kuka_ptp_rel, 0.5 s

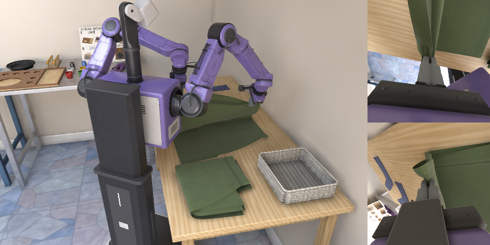R joints 154 10 -33 113 76 -50 -10, 502 -403 139, 48 30 -83, -71 -43 -56, 6. L joints 142 -1 82 105 105 93 9, 277 -97 239, 13 8 -99, -85 -51 -16, 4. Torso joints 667. Base. Camera -922 -622 815, 80 34 -49, 38 -93 -2

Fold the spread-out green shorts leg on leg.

R: PTP_REL {A1 -3.66, A2 -1.71, A3 5.71, A4 -5.07, A5 -0.81, A6 -0.02, A7 3.43}
R: GRIP(5.7)
L: PTP_REL {A1 0.03, A2 3.17, A3 -2.03, A4 1.78, A5 -0.50, A6 0.34, A7 1.29}
L: GRIP(4.6)
SET_base({forward -8.0, left 0.3, turn_left -4.32})
